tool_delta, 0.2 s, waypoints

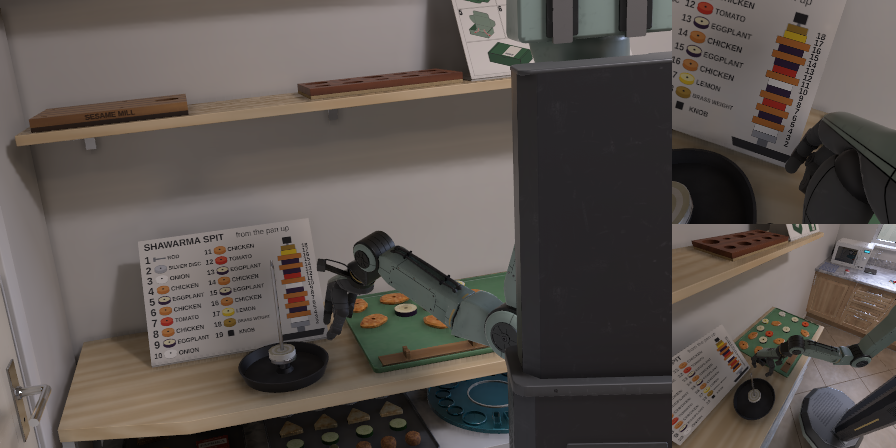R -77 670 1492, -36 93 -4, -12 0 99, 41, tips 19 15 142, 19 98 143, 8 52 89, -13 48 80. Base. Camera 1617, -3 28 96, 100 9 0

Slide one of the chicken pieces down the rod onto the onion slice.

R468535483503500493501t500500500i500499501m500500500r500500500 B500500500
